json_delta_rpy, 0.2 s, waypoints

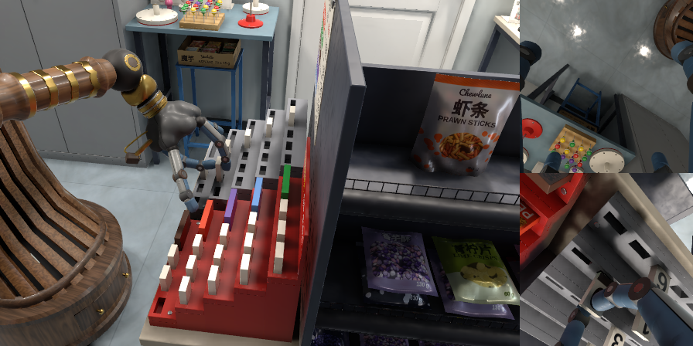R 739 -53 92, 59 12 -80, -19 98 0, 195, tips 0 -142 158, -10 0 161, 0 140 160, -32 0 184. L 426 614 403, 0 0 -100, 0 -100 0, 195, tips 0 110 179, 110 0 179, 0 -110 179, -110 0 179. Camera 1040 -727 665, -21 75 -62, 96 29 4

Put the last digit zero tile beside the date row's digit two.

{"right": {"position": {"x": -3.6, "y": -5.2, "z": 32.9}, "thumb": {"thumb_x": 0.0, "thumb_y": -0.2, "thumb_z": -0.3}, "index": {"index_x": -2.5, "index_y": -0.8, "index_z": -2.6}, "middle": {"middle_x": 0.0, "middle_y": -0.3, "middle_z": 0.3}, "ring": {"ring_x": 3.8, "ring_y": -0.1, "ring_z": -0.3}}, "left": {"position": {"x": -0.3, "y": 0.1, "z": 0.1}, "rotation": {"roll": 0.0, "pitch": -0.1, "yaw": 0.0}}}
